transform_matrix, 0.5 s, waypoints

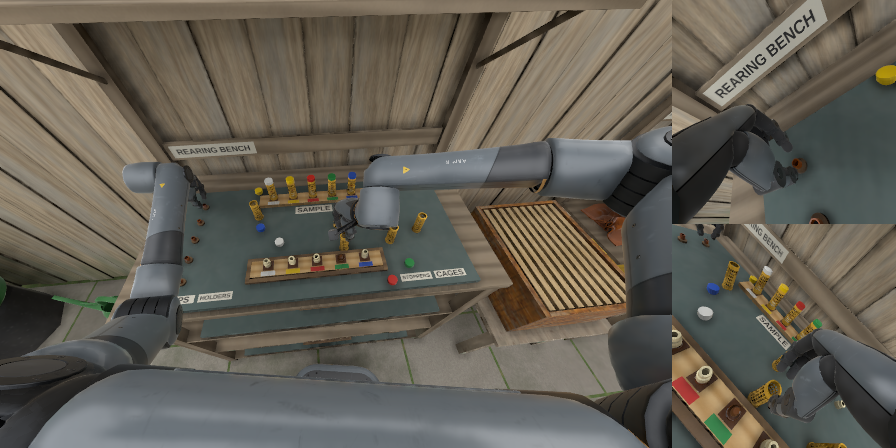R 486 -1 115, 0 1 -100, 91 40 1, 34, tips 16 22 124, 26 72 125, 6 72 125, -13 40 66. L 625 498 58, 0 -1 -100, -97 -25 0, 11, tips 16 -27 124, 25 -65 125, 6 -44 75, -13 -40 67. Base. Head 3 53. Camera 124 4 621, 60 3 -80, 5 -100 0
right matrix: -0.404 0.915 0.003 0.486 0.915 0.404 0.006 -0.001 0.004 0.006 -1.000 0.115; gripper: 0.034; thumb: 0.016 0.022 0.124; index: 0.026 0.072 0.125; middle: 0.006 0.072 0.125; ring: -0.013 0.040 0.066
left matrix: 0.254 -0.967 0.001 0.625 -0.967 -0.254 -0.007 0.498 0.007 0.001 -1.000 0.058; gripper: 0.011; thumb: 0.016 -0.027 0.124; index: 0.025 -0.065 0.125; middle: 0.006 -0.044 0.075; ring: -0.013 -0.040 0.067
base: 0.000 0.000 0.000
head: 0.054 0.924

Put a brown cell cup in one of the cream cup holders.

right matrix: -0.404 0.915 0.004 0.486 0.915 0.404 0.006 0.000 0.004 0.005 -1.000 0.115; gripper: 0.033
left matrix: 0.248 -0.969 0.001 0.625 -0.969 -0.248 0.000 0.498 0.001 -0.001 -1.000 0.038; gripper: 0.010; ring: -0.013 -0.041 0.067
base: 0.000 0.000 -0.001
head: 0.057 0.924
